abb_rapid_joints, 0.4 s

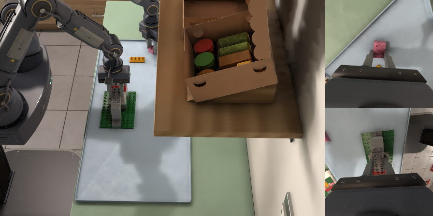R joints -46 51 -27 100 5 41 112, 436 -18 111, 1 1 -100, -100 -1 -1, 30. L joints 8 55 -17 75 -7 45 34, 554 346 26, 1 0 -100, 72 -69 1, 30. Torso joints 532. Base. Camera 646 -1363 1449, -2 69 -72, 100 2 -1
T_ROB_R: MoveAbsJ [-45.9,50.6,-27.5,100.5,4.7,41.0,111.7], vmax, fine, tool0;
T_ROB_R: g_MoveTo 30.5;
T_ROB_L: MoveAbsJ [7.7,55.3,-16.7,75.2,-7.3,44.7,34.3], vmax, fine, tool0;
T_ROB_L: g_MoveTo 30.5;
Set_torso [531.8];
Set_base [0.0,0.0,0.0];

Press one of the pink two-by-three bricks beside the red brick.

T_ROB_R: MoveAbsJ [-45.2,51.6,-27.2,100.5,4.9,40.1,111.4], vmax, fine, tool0;
T_ROB_R: g_MoveTo 0.3;
T_ROB_L: MoveAbsJ [7.8,55.6,-16.7,74.7,-7.3,45.0,34.2], vmax, fine, tool0;
T_ROB_L: g_MoveTo 0.2;
Set_torso [530.7];
Set_base [0.2,0.0,0.0];
